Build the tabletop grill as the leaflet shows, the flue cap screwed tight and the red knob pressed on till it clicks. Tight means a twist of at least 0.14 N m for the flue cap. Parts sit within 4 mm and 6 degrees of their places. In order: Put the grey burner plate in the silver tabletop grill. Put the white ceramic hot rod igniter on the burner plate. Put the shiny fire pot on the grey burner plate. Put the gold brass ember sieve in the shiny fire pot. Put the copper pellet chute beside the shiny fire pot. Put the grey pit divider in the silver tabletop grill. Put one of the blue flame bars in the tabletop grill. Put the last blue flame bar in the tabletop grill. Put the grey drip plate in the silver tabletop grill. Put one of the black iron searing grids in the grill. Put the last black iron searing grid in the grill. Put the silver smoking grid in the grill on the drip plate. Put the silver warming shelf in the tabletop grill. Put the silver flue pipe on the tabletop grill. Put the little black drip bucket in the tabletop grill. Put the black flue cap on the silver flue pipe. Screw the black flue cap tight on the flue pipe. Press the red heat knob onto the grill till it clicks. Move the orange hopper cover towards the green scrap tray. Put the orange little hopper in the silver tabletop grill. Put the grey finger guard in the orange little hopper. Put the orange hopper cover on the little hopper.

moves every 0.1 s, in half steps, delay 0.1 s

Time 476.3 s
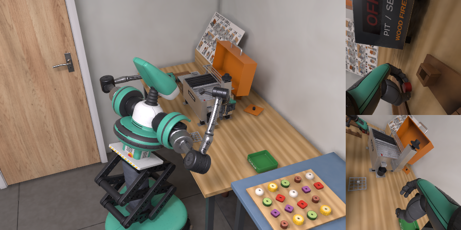C536 R562756592500600500544500590038t515520624i524573625m506573625r490540566l479539560e525765516 L492818779499579561401508488026t515476625i525436626m506434626r489457556l478458551e387782726

Lt500510499i499486499m500488499r501503504l501502505
Lt500507499r500502507l500501504
Lt500502500i500495500r500501505
Lr500500504l500500502
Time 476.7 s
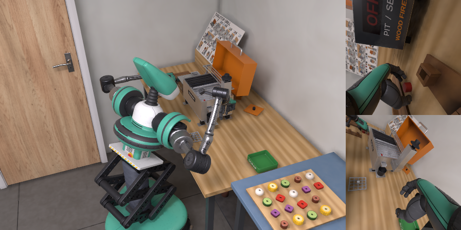C536 R562756592500600500544500590038t515520624i524573625m506573625r490540566l479539560e525765516 L492818779499579561401508488047t515485624i524422625m506423625r490460562l478460556e387782726

hold
Lr500500502
Lr500500502l501500502
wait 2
L501498497l500501501
L501492493
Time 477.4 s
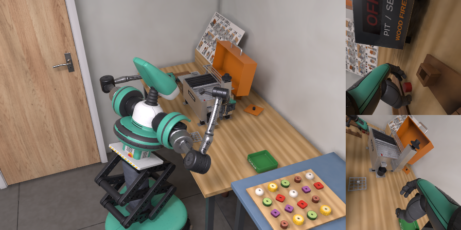C536 R562756592500600500544500590038t515520624i524573625m506573625r490540566l479539560e525765516 L492817779499579561401508488046t515484624i524423626m506422625r490460566l479460559e387782726

L500486491498500501500
L498480492494498501500
L500478496484500499500
L499478503472500499500
